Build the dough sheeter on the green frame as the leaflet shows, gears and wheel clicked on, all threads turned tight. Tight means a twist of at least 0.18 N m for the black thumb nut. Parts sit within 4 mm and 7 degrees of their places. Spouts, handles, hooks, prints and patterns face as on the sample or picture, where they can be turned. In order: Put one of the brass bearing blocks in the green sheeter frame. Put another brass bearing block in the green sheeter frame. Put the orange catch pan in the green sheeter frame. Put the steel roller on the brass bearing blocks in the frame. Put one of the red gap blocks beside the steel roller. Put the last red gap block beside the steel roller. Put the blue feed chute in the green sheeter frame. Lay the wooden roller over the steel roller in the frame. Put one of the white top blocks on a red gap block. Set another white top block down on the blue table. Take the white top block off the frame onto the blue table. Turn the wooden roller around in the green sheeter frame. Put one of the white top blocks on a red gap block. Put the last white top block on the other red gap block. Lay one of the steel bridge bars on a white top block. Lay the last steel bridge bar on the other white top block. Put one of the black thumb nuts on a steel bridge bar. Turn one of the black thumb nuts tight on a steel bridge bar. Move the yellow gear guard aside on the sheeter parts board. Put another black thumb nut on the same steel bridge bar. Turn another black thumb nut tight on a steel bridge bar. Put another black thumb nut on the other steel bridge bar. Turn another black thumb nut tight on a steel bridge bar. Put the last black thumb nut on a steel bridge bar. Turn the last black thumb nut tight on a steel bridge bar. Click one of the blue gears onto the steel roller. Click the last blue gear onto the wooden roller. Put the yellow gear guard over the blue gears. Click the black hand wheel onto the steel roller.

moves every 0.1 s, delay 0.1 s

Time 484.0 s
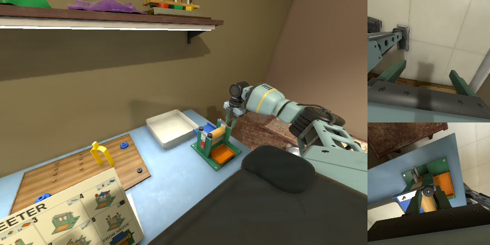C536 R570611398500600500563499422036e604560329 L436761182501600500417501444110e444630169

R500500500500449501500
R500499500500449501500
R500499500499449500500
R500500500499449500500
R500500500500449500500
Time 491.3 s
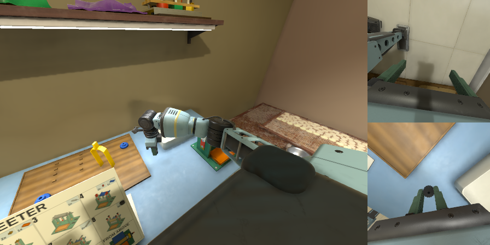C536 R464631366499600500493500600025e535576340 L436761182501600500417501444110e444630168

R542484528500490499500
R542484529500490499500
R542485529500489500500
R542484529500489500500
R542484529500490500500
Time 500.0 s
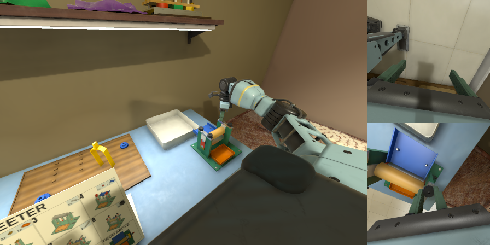C536 R560610412500600500531500595025e585560340 L436761181501600500417501444110e444630168

R500501500501539500500
R500502500500539500500
R500502500500539500500
R500501500501539500500
R500502500500539500500
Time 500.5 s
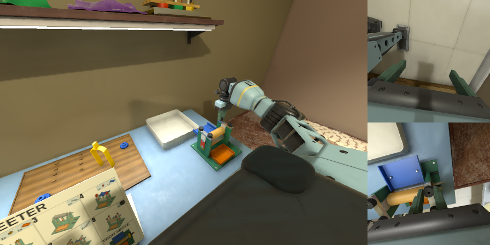C536 R560610412500600500587500549025e585562340 L436761181501600500417501444110e444630168

R500502500500539500500
R500502500500539500500
R500501500500539500500
R499502500500540500500
R499502500500540500500
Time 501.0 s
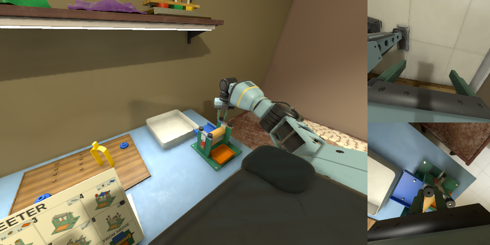C536 R560610412500600500598500478025e584563340 L436761181501600500417501444110e444630168

R499501500501539500500
R499501500501539500500
R499502500500539500500
R499502500500539500500
R499501500501539501500
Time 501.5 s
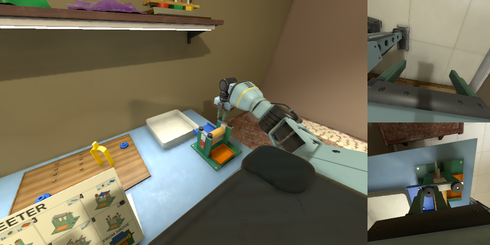C536 R560610412500600500558500418025e584564340 L436761182501600500417501444110e444630168

R499501500501539501500
R499502500500539500500
R499502501500539500500
R499501501501539500500
R499501501501539500500
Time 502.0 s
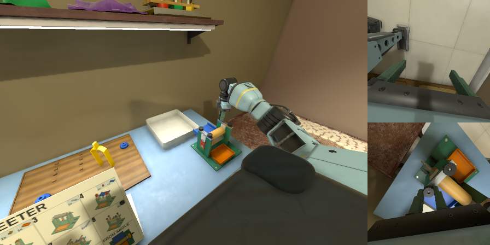C536 R560610412500600500488500401025e583566340 L436761182501600500417501444110e444630168

R499501501501536500500
R499501501501521500500
R499501501501507500500
hold
hold
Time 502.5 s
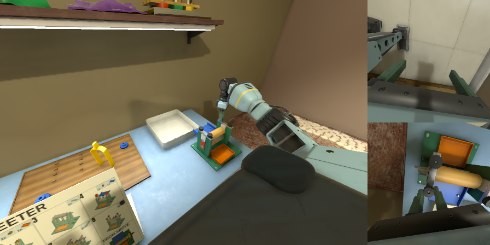C536 R560610412500600500449500414025e583567340 L436761181501600500417501444110e444630168

R500500500500500500500
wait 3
R499501501501477500510
R499501501501454500507
R500501500500446500500
R500500500499446500500
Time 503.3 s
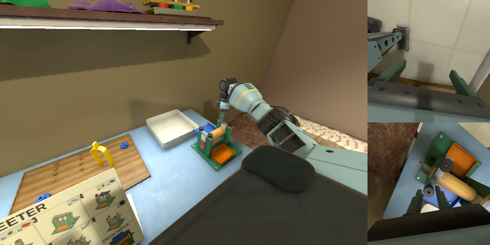C536 R560610412500600501501501400032e583567339 L436761181501600500417501444110e444630168

R500500500500446500500
R499500500500446500500
R500501500500445499500e502495500
R500501500500445499500
R501500500500446500500
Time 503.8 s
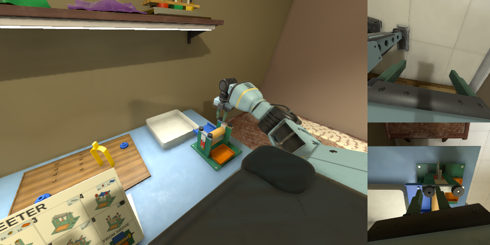C536 R560610412500600501581501441032e584565339 L436761181501600500417501444110e444630168

R500500500499446500500
R500500500499446500500
R500500500500446500500
R501500500500446500500
R501500500500446499500
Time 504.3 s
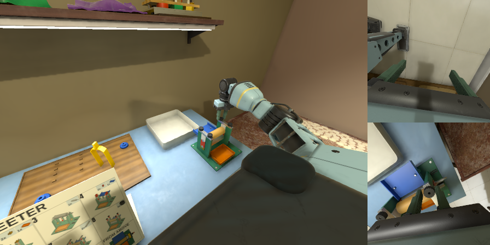C536 R560610412499600500592500538032e584564339 L436761181501600500417501444110e444630168

R500500500500446499500e502495500
R500500500500445500500
R499500500500445500500
R499500500500446500500
R500500500499446500500
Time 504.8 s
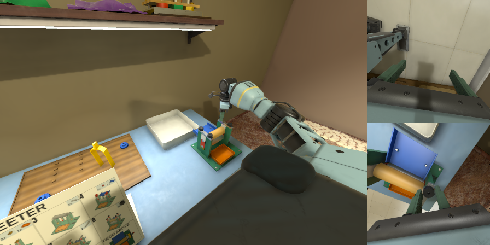C536 R560610412500600501515499599032e585563339 L436761181501600500417501444110e444630168

R501500500499453500487
R500500500500491500500
R500500501501533500500
R500500500501552500500e501499500
R500500500501555500500
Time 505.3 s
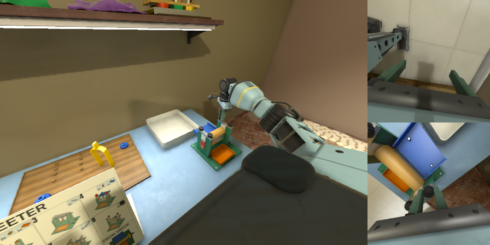C536 R560610412500600500501500600026e585563340 L436761181501600500417501444110e444630168

R500500500501555500490
R500500500501555500500
R500500500501555500500
R499500500501555500500
R499500500501555500500
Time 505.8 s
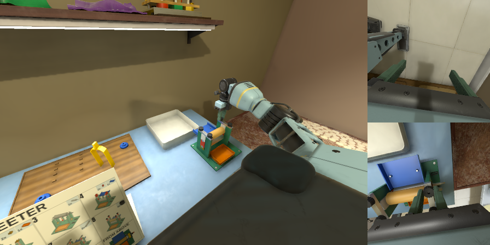C536 R560611412499600500587500550026e584564339 L436761182501600500417501444110e444630169

R499500500500555500500e501500500
R500500500500555500500
R500500500501554500500
R499500500500555500500
R499500500500555500500
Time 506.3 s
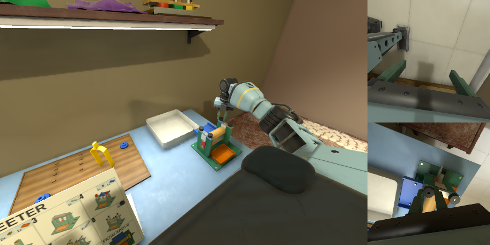C536 R560610412500600500581500442026e584565339 L436760181501600500417501444110e444630168

R499500500501555500500
R499500500500555500500
R499500500500555500500e499500500
R499499501501555500500
R499499501501555500500
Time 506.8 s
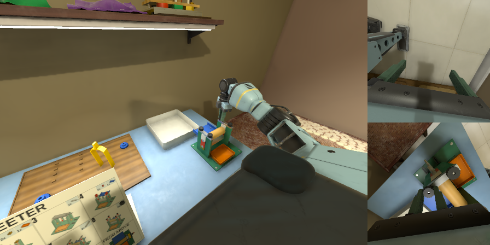C536 R560610412500600500501500400026e583566339 L436760181501600500417501444110e444630168

R499499501501551500500
R499499501501531500500
R499499501501511500500
hold
hold
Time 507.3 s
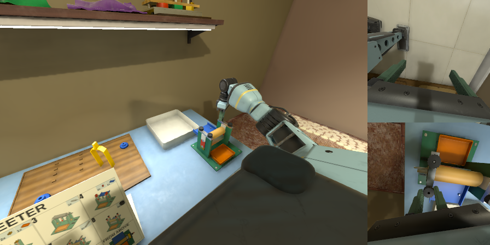C536 R560610412500600500445500417026e582568339 L436760181501600500417501444110e444630168

R499499501501476500510
R499499501501453500507
R499499501500445500500
R501500500500445500500e503494500
R501501500500445500500
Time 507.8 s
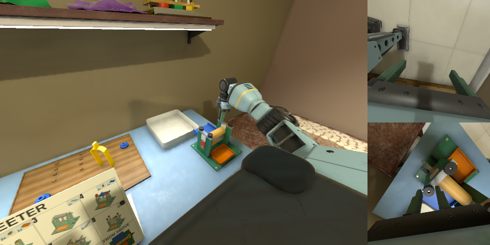C536 R560610412500600500507500400033e583567339 L436761181501600500417501444110e444630168

R501500500500445500500
R499501500500445500500
R500500500500445500500
R500500500500445499500
R500500500500445499500
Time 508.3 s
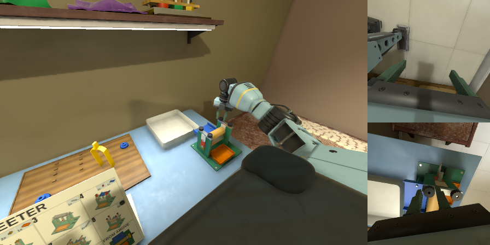C536 R560611412499600500590501456033e584565339 L436761181501600500417501444110e444630168

R500499500500445500500
R501499500499446500500e502494500
R500500500499446500500
R500500500500445500500
R500500500500445500500
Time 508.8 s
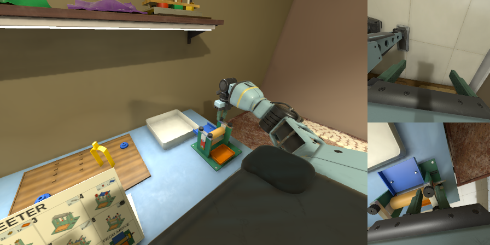C536 R560610412499600500584500554033e584563340 L436761181501600500417501444110e444630168

R500500500500445500500
R500500500500445500500
R500500500500445499500
R500500500500445499500
R499500500500452500486
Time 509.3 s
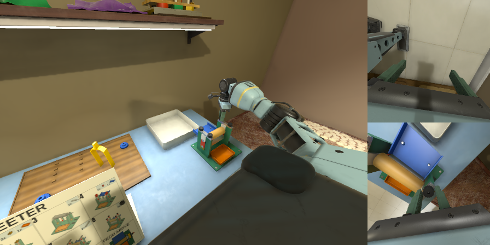C536 R560610412500600500495500600033e585563339 L436761181501600500417501444110e444630168

R500500500500491500500e501496500
R500500500500533500500
R500500501500552500500
R500500501501555500500
R500500500501555500492
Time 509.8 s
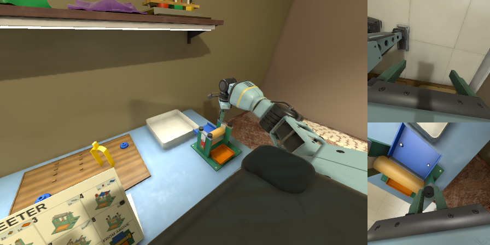C536 R560610412500600500521500598025e584563340 L436761182501600500417501444110e444630169

R500500500501555500500
R500500500501555500500
R500500500501555500500e501500500
R500500500500555500500
R500500500500555500500
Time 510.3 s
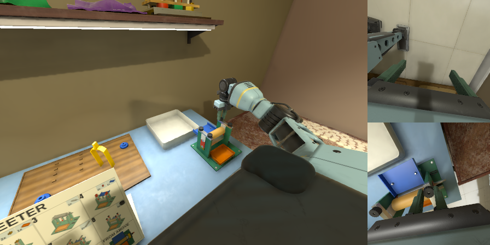C536 R560610412500600500595500531025e584564339 L436761181501600500417501444110e444630168

R500500500500555500500
R499500499501555500500
R499500499501555500500
R499500500500555501500e500500500
R499500500500555501500
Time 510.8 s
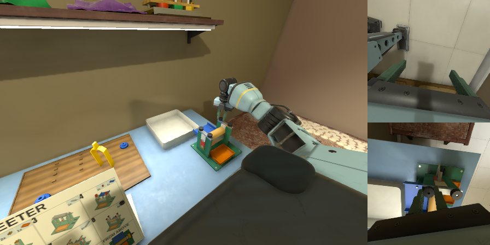C536 R560611412500600500575500434025e583566339 L436761181501600500417501444110e444630168

R499500500501554501500
R498500500501555501500
R498500500501555500500
R498500501501555500500
R498499501501551501500
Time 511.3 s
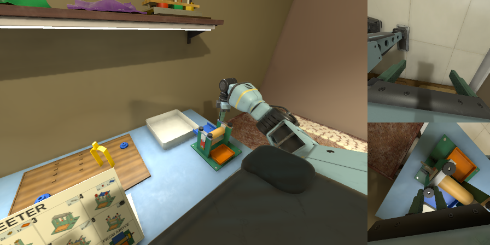C536 R560611412500600500481500402025e583567339 L436761181501600500417501444110e444630168

R498499501501532500500e502499499
R499499501501511500500
hold
hold
R498499501501476500510
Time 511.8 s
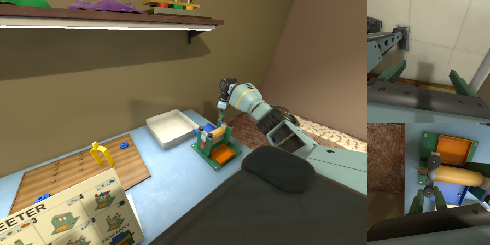C536 R560610412500600499445500417025e583567339 L436760181501600500417501444110e444630168

R498499501501453500507
R499500501500445500500
R501500500500445500500
R501500500500445500500
R501500500500445500500
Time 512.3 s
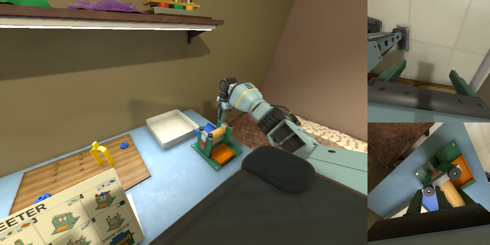C536 R560610412500600500527500404032e583566339 L436760181501600500417501444110e444630168

R500500500500445500500
R500500500500445500500e501495500
R500500500500445500500
R500500500500446500500
R500502500499445499500
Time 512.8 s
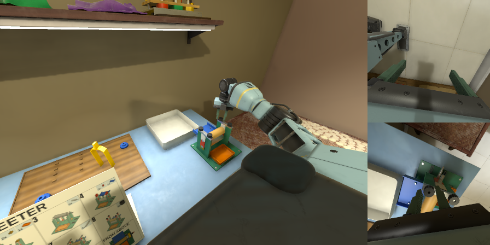C536 R560611412499600501599501485032e584565339 L436761182501600500417501444110e444630169

R500500500500445499500
R500499500500445500500
R501500500500445500500e502495501
R500500500500445500500
R500500500500445500500
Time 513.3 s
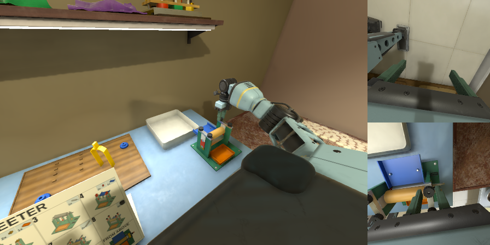C536 R560611412499600501563500578032e585563340 L436761182501600500417501444110e444630169

R499500500500445499500
R500500500500445499500
R500500500499445500500
R500500500499453500487
R500500500500491500500
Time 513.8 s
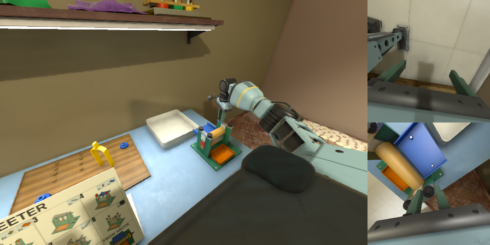C536 R560611413500600500476500597032e584563340 L436761182501600500417501444110e444630169

R500500500501532500500e503499500
R500500501501552500500
R500500501501555500500
R500500500501555500500
R500500500501555500490
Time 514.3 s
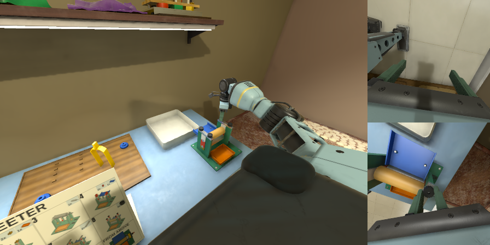C536 R560611412500600500540500592026e584563340 L436761181501600500417501444110e444630168

R500500500501555500500
R500500500501555500500e501500500
R500499500501555500500
R500499500501555500500
R499499500501555500500
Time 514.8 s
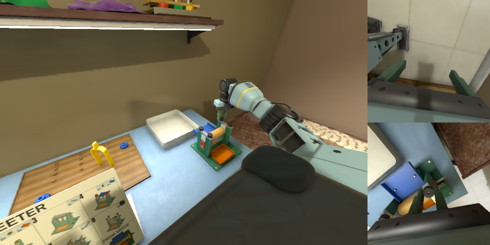C536 R560611412499600500599501511026e584564339 L436761181501600500417501444110e444630168

R499499500501555500500
R499499500500555500500
R499499500500555500500e499500500
R499499500500555500500
R499499500500555500500
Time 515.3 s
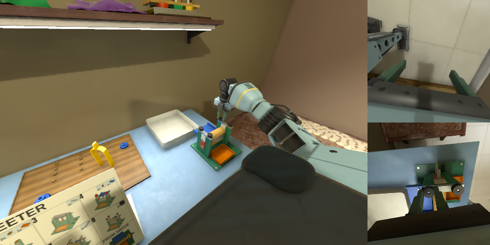C536 R560611412500600500560500420026e584565339 L436761181501600500417501444110e444630168

R499499500501555500500
R499499500501555500500
R499499501501555500500
R499499501501551500500e499500500
R499499501501532500500
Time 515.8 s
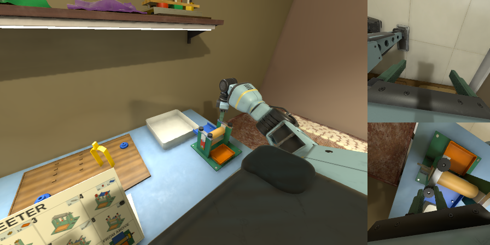C536 R560611412500600500462500408026e583567339 L436761181501600500417501444110e444630168

hold
hold
R499499501501500500500
hold
hold
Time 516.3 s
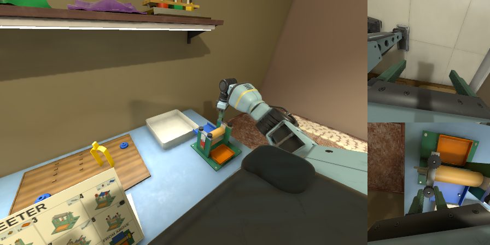C536 R560611412500600500445500417026e582567339 L436761182501600500417501444110e444630169

R500500500500500500500
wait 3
R499499501501476500510
R499499501501453500507
R499499501500445500500
R500500500500445499500
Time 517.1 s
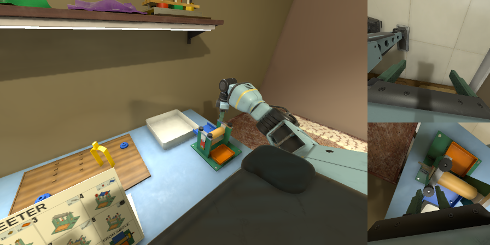C536 R560611412500600500497500400033e583567340 L436761182501600500417501444110e444630169

R500500500500445500500
R500500500500445500500
R500500500500445500500e502495500
R500500500500445500500
R500500500499445500500
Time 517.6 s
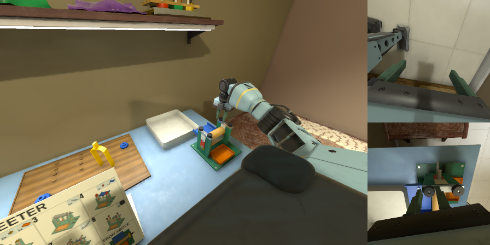C536 R559611413499600501579501438033e583566340 L436761182501600500417501444110e444630169

R500501500499445499500
R500499500500446500500
R500499500500446500500
R500500500500445500500
R500500500500445500500e503495500
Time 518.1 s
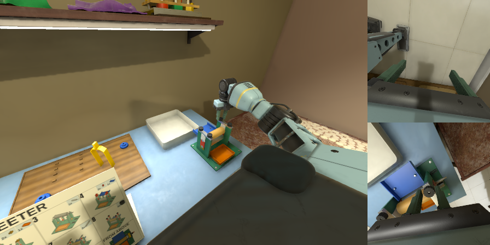C536 R559611413500600500593500536033e584565340 L436761182501600500417501444110e444630169

R501500500500445500500
R501500500500445500500
R500500500500445499500
R499500500500445499500
R499500500500445500500
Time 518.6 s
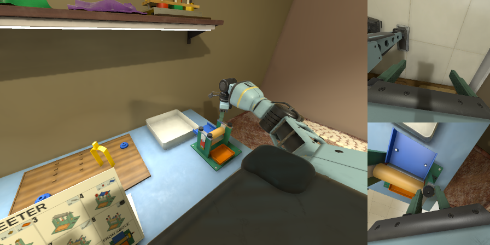C536 R560611413500600501515499599033e584563340 L436761182501600500417501444110e444630169

R500500500500453500486
R501500500500491500500
R500500500500532500500
R500500501500552500500e500499500
R500500500500555500500
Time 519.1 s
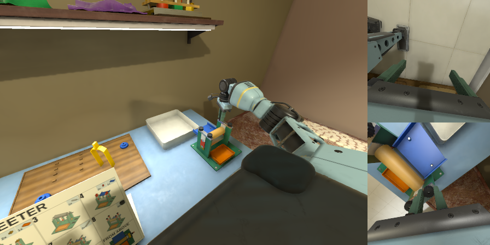C536 R560611412500600500500500600025e584563340 L436761182501600500417501444110e444630169

R500500500500555500492
R500500500500555500500
R500500500501555500500
R500500500501555500500
R500500500500555500500e500500500
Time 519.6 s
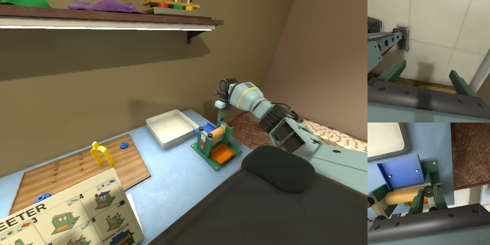C536 R560611412500600500586500551025e584564339 L436761181501600500417501444110e444630168

R500500500500555500500
R499500500500555500500
R499500500501555500500
R499500500501555500500
R499500500500555500500
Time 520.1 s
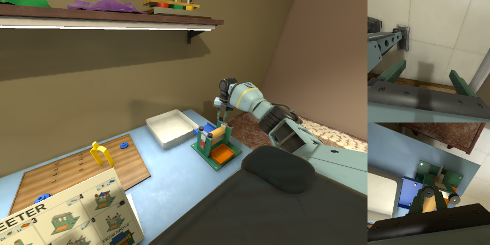C536 R560610412500600500587500451025e584565339 L436760181501600500417501444110e444630168

R499500500500555501500e499500500
R499499500501555501500
R499499500501555500500
R499499501501555500500
R499499501501554500500
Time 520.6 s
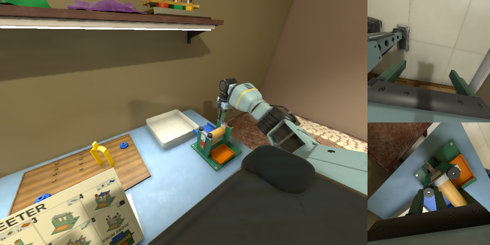C536 R560611412500600500491500400025e582567340 L436761181501600500417501444110e444630168

R499499501501551500500
R499499501501532500500
hold
R499499501501502500500
hold
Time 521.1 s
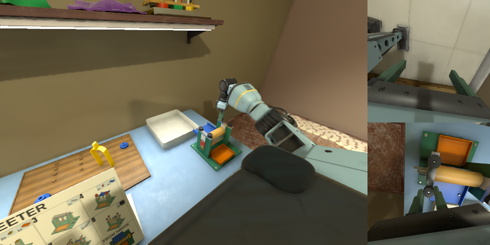C536 R560611412500600499445499416025e582568340 L436761182501600500417501444110e444630168

hold
R499499501501476500510e504496499
R499499501501453500507
R499499501501445500500
R500500500500445500500
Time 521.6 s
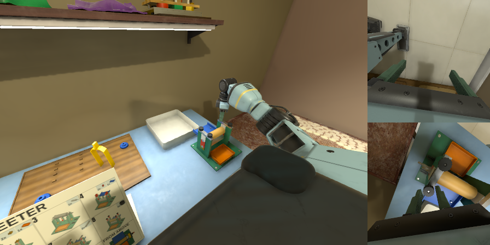C536 R560611412500600500486500401032e583567340 L436761181501600500417501444110e444630168

R501500500500445500500
R501500500500445500500
R500500500500445500500
R500500500500445500500e502496500
R500500500500445499500
